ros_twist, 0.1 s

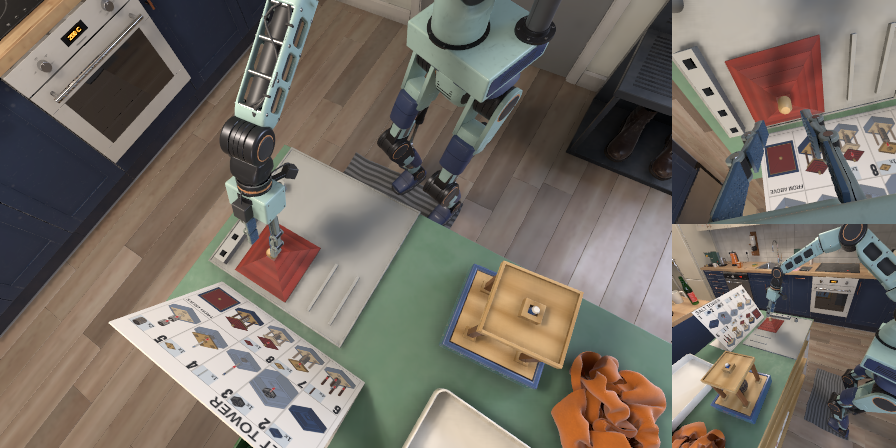R 718 113 129, 32 11 -94, -34 94 0, 50. Base. Camera 679 473 879, -13 -35 -93, -78 62 -13

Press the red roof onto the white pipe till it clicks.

twist: {linear: {x: 0.000, y: 0.000, z: 0.000}, angular: {x: 0.00, y: 0.00, z: 0.00}}
gripper: {position: 0.050}
cmd_vel: {linear: {x: 0.000, y: 0.000}, angular: {z: 0.00}}
